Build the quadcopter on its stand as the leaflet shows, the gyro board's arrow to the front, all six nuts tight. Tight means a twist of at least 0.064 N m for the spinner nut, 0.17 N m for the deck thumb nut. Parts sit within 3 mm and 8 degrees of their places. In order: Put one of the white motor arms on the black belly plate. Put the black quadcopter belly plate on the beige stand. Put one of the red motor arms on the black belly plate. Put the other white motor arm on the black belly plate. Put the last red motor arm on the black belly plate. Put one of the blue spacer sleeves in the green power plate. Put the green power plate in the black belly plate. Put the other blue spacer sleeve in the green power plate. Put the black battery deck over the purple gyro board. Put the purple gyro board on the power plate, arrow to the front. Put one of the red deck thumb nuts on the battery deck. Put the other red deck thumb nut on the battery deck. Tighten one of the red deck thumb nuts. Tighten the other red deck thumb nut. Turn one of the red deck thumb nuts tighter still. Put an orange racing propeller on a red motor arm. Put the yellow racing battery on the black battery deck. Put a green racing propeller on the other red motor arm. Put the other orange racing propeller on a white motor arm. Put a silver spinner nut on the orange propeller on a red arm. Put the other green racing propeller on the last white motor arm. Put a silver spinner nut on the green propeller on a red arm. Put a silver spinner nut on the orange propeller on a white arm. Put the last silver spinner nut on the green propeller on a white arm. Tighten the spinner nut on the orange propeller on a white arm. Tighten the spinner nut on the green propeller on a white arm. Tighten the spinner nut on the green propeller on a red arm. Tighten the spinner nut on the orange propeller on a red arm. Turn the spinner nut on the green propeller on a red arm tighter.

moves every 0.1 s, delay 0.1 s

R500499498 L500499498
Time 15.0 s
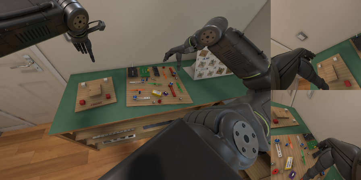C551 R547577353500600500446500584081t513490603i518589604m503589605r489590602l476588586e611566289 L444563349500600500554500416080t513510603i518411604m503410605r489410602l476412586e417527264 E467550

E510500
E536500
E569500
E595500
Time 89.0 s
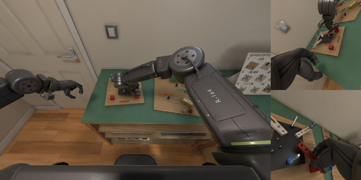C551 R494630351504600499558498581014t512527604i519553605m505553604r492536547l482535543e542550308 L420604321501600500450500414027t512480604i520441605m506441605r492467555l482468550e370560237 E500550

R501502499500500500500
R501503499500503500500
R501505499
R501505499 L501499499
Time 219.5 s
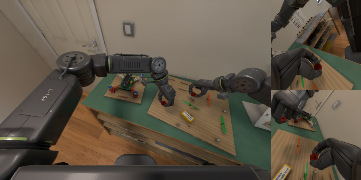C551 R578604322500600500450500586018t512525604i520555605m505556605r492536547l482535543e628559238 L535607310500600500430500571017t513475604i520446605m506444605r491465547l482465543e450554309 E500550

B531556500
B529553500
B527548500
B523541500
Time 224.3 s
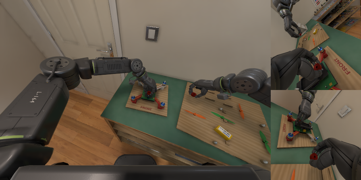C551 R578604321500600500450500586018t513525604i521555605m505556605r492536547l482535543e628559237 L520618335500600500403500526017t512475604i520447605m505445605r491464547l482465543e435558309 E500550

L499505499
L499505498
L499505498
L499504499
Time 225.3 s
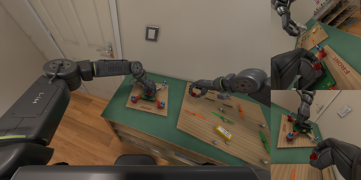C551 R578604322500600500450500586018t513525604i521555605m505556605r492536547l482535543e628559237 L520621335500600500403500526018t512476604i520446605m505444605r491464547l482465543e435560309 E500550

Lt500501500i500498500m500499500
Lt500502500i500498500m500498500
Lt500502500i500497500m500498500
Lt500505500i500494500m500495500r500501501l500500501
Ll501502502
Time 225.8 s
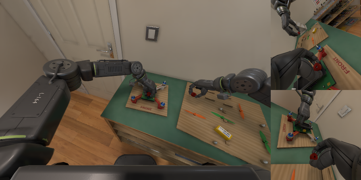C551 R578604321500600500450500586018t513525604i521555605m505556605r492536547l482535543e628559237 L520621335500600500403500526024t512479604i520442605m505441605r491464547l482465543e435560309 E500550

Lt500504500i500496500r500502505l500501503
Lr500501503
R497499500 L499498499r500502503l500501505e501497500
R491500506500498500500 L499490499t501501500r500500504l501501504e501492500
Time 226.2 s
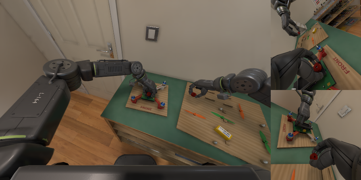C551 R578604322500600500450500586018t513525604i521555605m505556605r492536547l482535543e628559237 L520621335500600500403500526032t512483604i520439605m505438605r491466551l482467546e435560309 E500550

R482500513500496500500 L498481499r500500504e500486500
R469501524500493500500 L490470498500497500500e489481498
R458502533500490500500 L479464497500493500500l500500501e475476494
R450503540501488500500 L463468495500487500500r500500501e460474489
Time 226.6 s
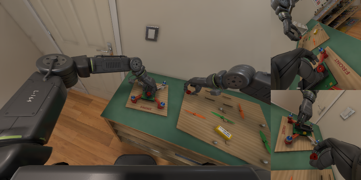C551 R569604329500600499443501582018t513525604i521555605m505556605r492536547l482535543e625553250 L517612335500600500403500523032t513483604i520439605m505438605r492466555l482467549e431553308 E500550

R447503542501487500500 L450478492500482500500e450474483
R446503543501487500500 L443488491500479500500e444478477
R446503543501487501500 L440493490499478500500e445481473
R446502543501487501500 L440496490499478500500e447484469
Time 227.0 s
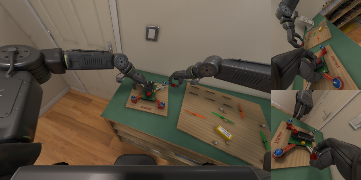C551 R552606344501600499431501573017t513525604i521555605m505556605r492536547l482535543e616547273 L500607333500600501400500500032t513483604i520439605m505438605r492466555l482468550e413545300 E500550

R447503543501487501500 L440497491499478500500e452486467
R449508542501488500500 L441498491499478500500e454489464
R452513539502489501500 L440498491499478500500e456492461
R464517528502492501500 L440498490500478500500e458495458
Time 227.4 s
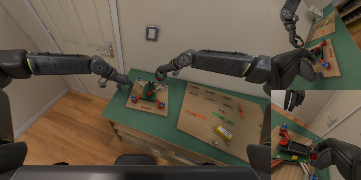C551 R535609359500600499421501561017t513525604i521555605m505556605r492536547l482535543e600548291 L479606330501600501404501473032t513483604i520438605m505438605r492466555l482468550e396540287 E500550

R478519517502495501500 L441497490500478501500e459505456
R490516507 L442497490500478501500e460513453
R497510502501499500500 L442497490499478501500e462523451
R500505500 L441498491499478501500e466524449
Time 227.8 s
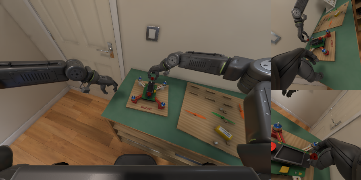C551 R529614364500600500418500558017t513525604i521555605m505556605r492536547l482535543e594552296 L459605327501600501414501449032t513483604i520438605m505438605r492466555l482468550e381543271 E500550

R501503499 L440498492499478501500
R501503499 L440498492500477501500
R501502499 L440498491500477501500
R501502499 L442498491500478501500
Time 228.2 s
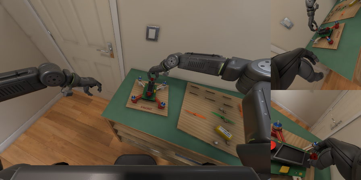C551 R529615364500600500418500557017t513525604i521555605m505556605r492536547l482535543e594552296 L436604324501600501433501425032t513483604i520438605m505438605r492466555l482468550e372552252 E500550

R500502499 L446498492499480501500
L456498493499484501500
R501501499 L467499495499488501500
L481499497500493501500
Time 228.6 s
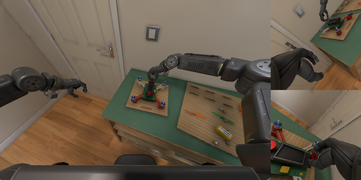C551 R529616364500600500418500557017t513525604i521555605m505556605r492536547l482535543e594553296 L422603322501600500447501415032t513483604i520438605m505438605r492466555l482468550e370558239 E500550

R501500499 L492499498500496501500
hold
hold
hold
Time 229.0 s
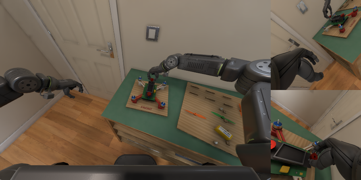C551 R529616364500600500418500557017t513525604i521555605m505556605r492536547l482535543e594553296 L420603322500600500450500413032t513483604i520438605m505438605r492466555l482468550e370559238 E500550

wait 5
Rt500510497i498494499m500493497
hold
hold
hold
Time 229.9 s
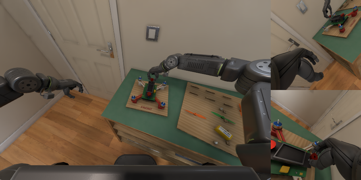C551 R529616364500600500418500557018t513524604i520554606m505555605r492536547l482535543e594553296 L420603322500600500450500413032t513483604i520438605m505438605r492466555l482468550e370559238 E500550

hold
L502500499
R502500499
hold
hold
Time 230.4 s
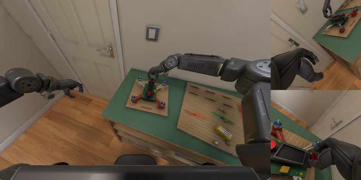C551 R529616364500600500418500557018t513524604i520554606m505555605r492536547l482535543e594553296 L420604322500600500450500413032t513483604i520438605m505438605r492466555l482468550e370559238 E500550

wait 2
R500500499 L501499499
R500501499
R500502499
R501504499
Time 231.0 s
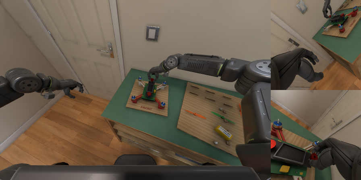C551 R529617364500600500418500557018t513524604i520554606m505555605r492536547l482535543e594553296 L420604322500600500450500413032t513483604i520438605m505438605r492466555l482468550e370559238 E500550

R501505499
R501505499
R500505499
R501506499
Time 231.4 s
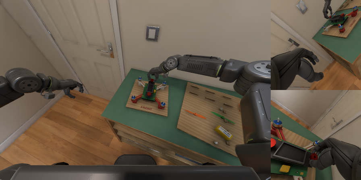C551 R529618364500600500418500557017t513524604i520554606m505555605r492536547l482535543e594554297 L420604322500600500450500413032t513483604i520438605m505438605r492466555l482468550e370559238 E500550

R501505499
R501504499i499495498m500495498
hold
R501501498
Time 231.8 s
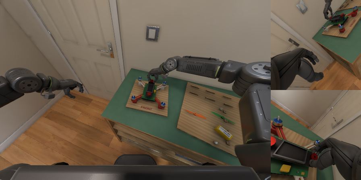C551 R529620364500600500418500557018t513524604i520554605m505555605r492536547l482535543e594555297 L420604322500600500450500413032t513483604i520438605m505438605r492466555l482468550e370559238 E500550

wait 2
Rt500508498i499496499m500496499
Rt500503500i500499500m500498500
Rt500499500i500501500m500501500
Rt500499500i500501500m500501500
Rt500498500i500502500m500502500
Rt500497500i500502500m500502500
R500500499t500494500i500506500m500505500r500499501l500499501
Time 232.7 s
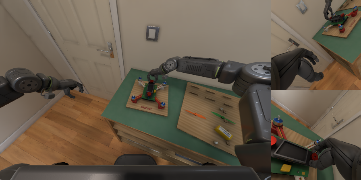C551 R529621364500600500418500557024t513521604i520557605m505559605r492536547l482535543e594555297 L420604322500600500450500413032t513483604i520438605m505438605r492466555l482468550e370559238 E500550

Rm500505500r500498503
Rm500503500r500499505l501498504
Rr500499504l500499503
R501498499t500499500l500499502
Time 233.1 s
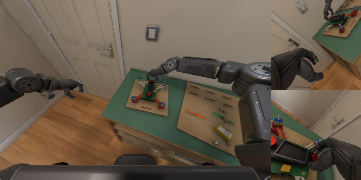C551 R529621364500600500418500557033t513517604i520562605m505563605r492534552l482533546e594556297 L420604322500600500450500413032t513483604i520438605m505438605r492466555l482468550e370559238 E500550

R501492499r500500502l500500504
R501484499r500500502
R501474499
R501468499r500500502
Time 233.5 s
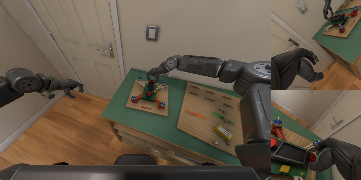C551 R529616364500600500418500557033t513517604i520562605m505563605r492534554l482533550e594554296 L420604322500600500450500413032t513483604i520438605m505438605r492466555l482468550e370559238 E500550

R501470499e501486498
R500475499e500486498
R500485498e499493500
Re499496500
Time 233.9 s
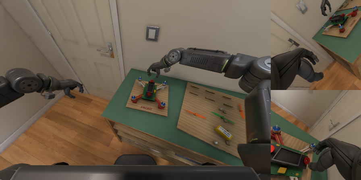C551 R529608364500600500418500557033t513517604i520562605m505563605r492534555l482533550e595549296 L420604322500600500450500413032t513483604i520438605m505438605r492466555l482468550e370559238 E500550

hold
R501499499
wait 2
Rt500497501i499504501m500496498
Rt500489501i497513501m499484489
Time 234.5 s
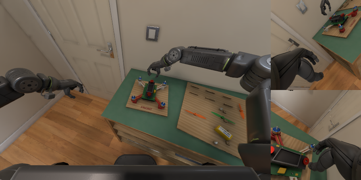C551 R529607364500600500418500557033t513517604i520562605m505563605r492534555l482533550e595549295 L420604322500600500450500413032t513483604i520438605m505438605r492466555l482468550e370559238 E500550

Rt500480500i495521500m499478475
Rt500477498i494521497m500479463
Rt500483498i495514497m501489473
Rm501499485
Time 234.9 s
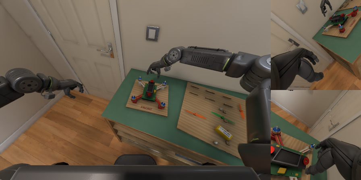C551 R529607364500600500418500557056t513493604i514587604m505537569r492534555l482533550e595549295 L420604322500600500450500413032t513483604i520438605m505438605r492466555l482468550e370559238 E500550

Rm501500493
Rt500499500m500500496
hold
R501499499500498500500t500504501i500491500
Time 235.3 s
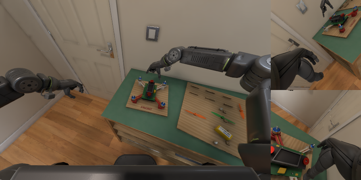C551 R529607364500600500418500557061t512490603i513589604m505537563r492534555l482533550e595549295 L420604322500600500450500413032t513483604i520438605m505438605r492466555l482468550e370559238 E500550

R501499499500493500500t500509500i500485493
R500499500500485500500t500512496i500485489
R500500500500475500500t500510494i500489488
R500500500500468500500i501492493
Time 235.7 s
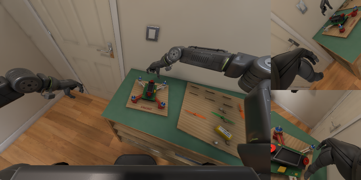C551 R529607365500600500412500548042t512499602i513572596m505537563r492534555l482533550e593552297 L420604322500600500450500413032t513483604i520438605m505438605r492466555l482468550e370559238 E500550

R500500500500463501500i500496497
R500503500500462501500t500497491i500497499
R500510500500463501500t500501488
R500517500500468500500t500509491e464513516
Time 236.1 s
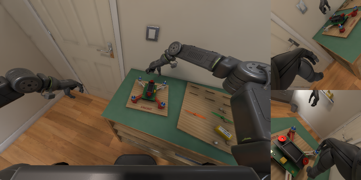C551 R529608365500600500400500507034t513505598i513566591m505537563r492534555l482533550e585559302 L420604322500600500450500413032t513483604i520438605m505438605r492466555l482468550e370559238 E500550

R500522499500479500500t500502500i500497499
R500520499501488500500t500498500i500499500
Rt500502498
Rt500502496i500501501
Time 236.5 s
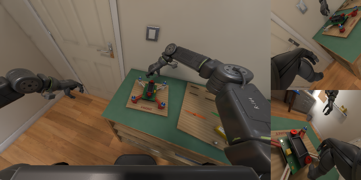C551 R529615365499600500402499481029t513508594i513564591m505537563r492534555l482533550e578563304 L420604322500600500450500413032t513483604i520438605m505438605r492466555l482468550e370559238 E500550

R501501498500500499500t500503497
Rt500503499
Rt501503500
R501499499
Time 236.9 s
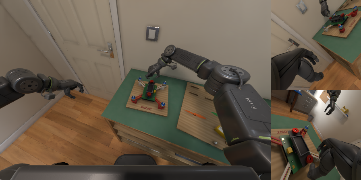C551 R529616365500600500402500481025t513513591i513565592m505537563r492534555l482533550e578563304 L420604322500600500450500413032t513483604i520438605m505438605r492466555l482468550e370559238 E500550

Rt500501500
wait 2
R501504498
R501509498
R501512498
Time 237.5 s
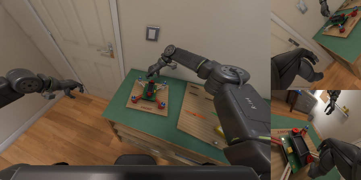C551 R529617365500600500402500481024t513514591i513565592m505537563r492534555l482533550e578564304 L420604322500600500450500413032t513483604i520438605m505438605r492466555l482468550e370559238 E500550

R501512499
R501512499
R501511499
R501508498
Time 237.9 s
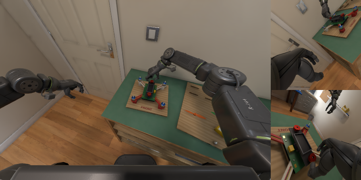C551 R529621365500600500402500481024t513514591i513565592m505537563r492534555l482533550e577566304 L420604322500600500450500413032t513483604i520438605m505438605r492466555l482468550e370559238 E500550

hold
hold
Rt500502500i500497500
Rt500500499i500498500
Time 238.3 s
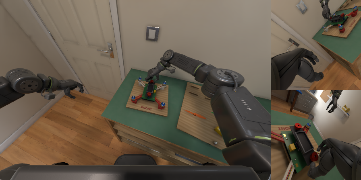C551 R529623365500600500402500481022t513515590i514563592m505537562r492534555l482533550e577567304 L420604322500600500450500413032t513483604i520438605m505438605r492466555l482468550e370559238 E500550

R501499499t500503499i500496499m500500499r500500499l501500499
Ri500498500m501500500r500500501l501500500
Rt500501500i500498499m500500499r499500500
Ri500500501m500500501r500500501
Ri500499500
Rt501503500i501496499m500500499r500500499l500500499
Rt501502500i500501500m500500499r499500500l500499500
Ri500501500m500499500
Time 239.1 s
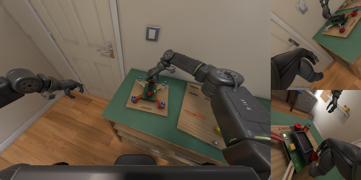C551 R529623365500600500402500481018t514517590i514559591m505537562r492534555l482533549e577567304 L420604322500600500450500413032t513483604i520438605m505438605r492466555l482468550e370559238 E500550

Rm500500501r500500501l500500501
Ri500501500
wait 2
Rt500505500i500495500
R501499498501501501500
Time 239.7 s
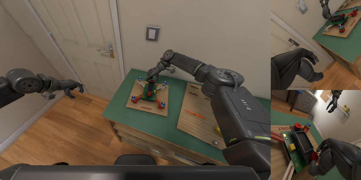C551 R529623365500600500402500481017t514519590i514560591m505537563r492534556l482533550e577567304 L420604322500600500450500413032t513483604i520438605m505438605r492466555l482468550e370559238 E500550

R501499498501502501500
R501500498500502500500i500495500
R501500499500502500500
R501500499500505500500t500496500i500497500
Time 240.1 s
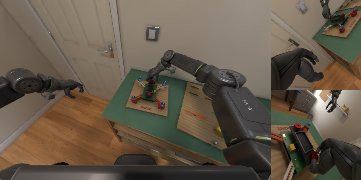C551 R529623365500600500401500483010t514523590i514555592m505537563r492534556l482533550e578567304 L420604322500600500450500413032t513483604i520438605m505438605r492466555l482468550e370559238 E500550

R501500499500522500500t501502499i501497498m500500499r500500499l500500499
R502500499500541500500t500502499m500500498r500500498l500500498e537488484
R503499499500555500500t501505499i501496498m500500497
R503499498501559501500i500495498r500500498l500500498
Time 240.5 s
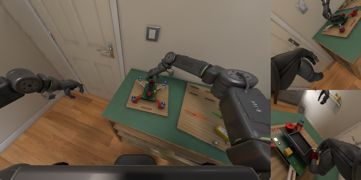C551 R529623365502600500403502522011t514523590i515555591m505537561r492534554l482533549e588563300 L420604322500600500450500413032t513483604i520438605m505438605r492466555l482468550e370559238 E500550

R502499498501556502500t500504499i501493498m500500497r500500498e516459491
R501499498501550502500t500505498i501492497r500500498l501501498
R501500497500546502500t500506498i502491497m500500498e492457500
R501500497500546501500r500501498e491476502
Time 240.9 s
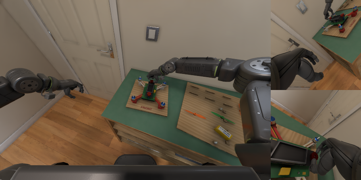C551 R530622365501600500440501580010t514523590i515555592m505537558r492534552l482534547e591548298 L420604322500600500450500413032t513483604i520438605m505438605r492466555l482468550e370559238 E500550

R501500497500548501500t500507498i501490496m500500499l500500499
R501500498501552500500t501508497i501489495m500500499l500500499
R501500498501557500500
R501500498501560500500t501509496i502488494m500500498r500501498l500500499e468503516
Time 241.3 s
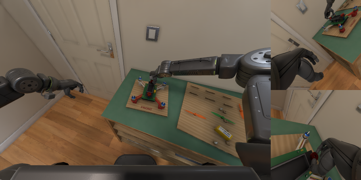C551 R530622365500600499490501600010t515523590i514555592m505537557r492534551l482534546e587547300 L420604322500600500450500413032t513483604i520438605m505438605r492466555l482468550e370559238 E500550

R500500498501562500500e458499518
R500500498501562499500t501510496i503487493e451498518
R500500498500562499500i502487494l500500499e441493517
R500500498500547499500t500505499i501494498e447489512 L501499499
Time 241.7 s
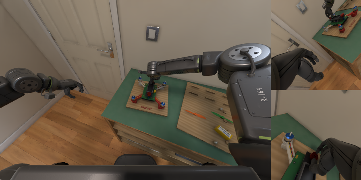C551 R530622365499600500560501580010t515523590i515555592m505537555r492535549l482534545e572545306 L420604322500600500450500413032t513483604i520438605m505438605r492466555l482468550e370559239 E500550

Rt499500500i499500500l500500501
R500500499500495499500t500499500i500501500l500500501e493489499
R501500500500467499500t501498500i500502500
R501500499499448500500t501496501i500503500e545504489
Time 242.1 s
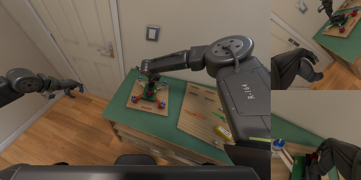C551 R530622365500600500565500576011t514523590i514556592m505537555r492535549l482534545e567541306 L420604322500600500450500413032t513483604i520438605m505438605r492466555l482468550e370559238 E500550

R502500499500440500500t500495501i500504499e557517486
R502499499500438500500t499496500i499504499m500500502r500500501
R502499500501438501500t499498500m500500503r500499502l500500501
R501499499500440501500m500500505r500499504l500500502e535513485
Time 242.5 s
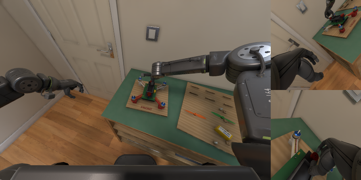C551 R529623365501600499489501599018t514518590i514561591m505537557r492535550l481534546e584545301 L420604322500600500450500413032t513483604i520438605m505438605r492466555l482468550e369559238 E500550

R500499499500444501500m500500504r500499504l500500502
R501498501501448501500m500500504r500499504
R500498502501451502500l501499503e513525495
R500498502501452502500
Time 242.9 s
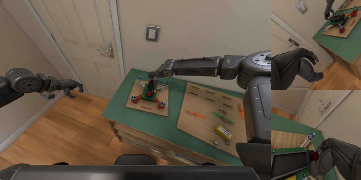C551 R529623365502600499439502579018t514518590i514561591m505536562r492533555l482534548e591549298 L420604322500600500450500413032t513483604i520438605m505438605r492466555l482468550e370559238 E500550

R501498501501449502500
R501499500500444502500
R500499499500440502500
R498500498500437502500e453523521
